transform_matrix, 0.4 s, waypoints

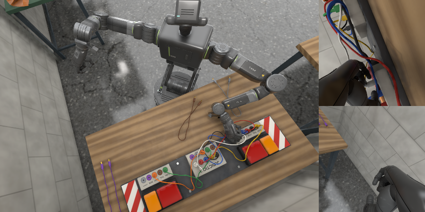R 422 -469 1042, 0 0 -100, 92 -38 0, 15, tips 17 26 107, 17 68 108, 6 43 74, -10 40 66, -22 39 59. L 429 515 886, -11 94 -33, -99 -12 -1, 19, tips 17 -22 107, 17 -69 108, 7 -43 74, -10 -40 66, -22 -40 58. Base. Camera 693 132 1781, -28 -15 -95, -38 93 -4
right matrix: 0.384 0.923 -0.003 0.422 0.923 -0.384 0.000 -0.469 -0.001 -0.003 -1.000 1.042; gripper: 0.015; thumb: 0.017 0.026 0.107; index: 0.017 0.068 0.108; middle: 0.006 0.043 0.074; ring: -0.010 0.040 0.066; little: -0.022 0.039 0.059
left matrix: 0.049 -0.993 -0.107 0.429 -0.329 -0.117 0.937 0.515 -0.943 -0.010 -0.333 0.886; gripper: 0.019; thumb: 0.017 -0.022 0.107; index: 0.017 -0.069 0.108; middle: 0.007 -0.043 0.074; ring: -0.010 -0.040 0.066; little: -0.022 -0.040 0.058
base: 0.000 0.000 0.000

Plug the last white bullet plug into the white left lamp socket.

right matrix: 0.384 0.923 -0.003 0.422 0.923 -0.384 -0.001 -0.469 -0.002 -0.002 -1.000 1.042; thumb: 0.017 0.025 0.107; little: -0.021 0.039 0.059
left matrix: 0.049 -0.993 -0.107 0.431 -0.331 -0.117 0.936 0.491 -0.942 -0.011 -0.334 0.921; gripper: 0.016; thumb: 0.017 -0.025 0.106; index: 0.017 -0.068 0.108; little: -0.021 -0.039 0.060
